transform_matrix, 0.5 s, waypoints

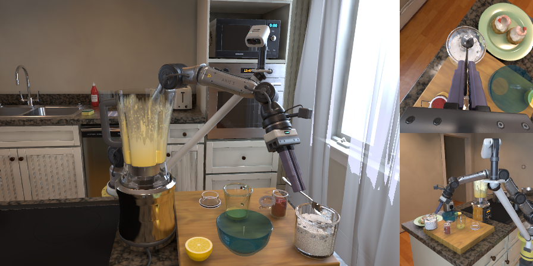R 459 452 170, 53 20 -82, 47 -88 10, 6. Camera 1061 137 464, -96 13 -25, 13 99 1
matrix: 0.703 0.473 0.531 0.459 0.441 -0.876 0.196 0.452 0.558 0.097 -0.824 0.170; gripper: 0.006

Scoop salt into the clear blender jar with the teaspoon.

matrix: 0.500 0.444 0.743 0.450 0.340 -0.890 0.303 0.446 0.796 0.101 -0.596 0.158; gripper: 0.000
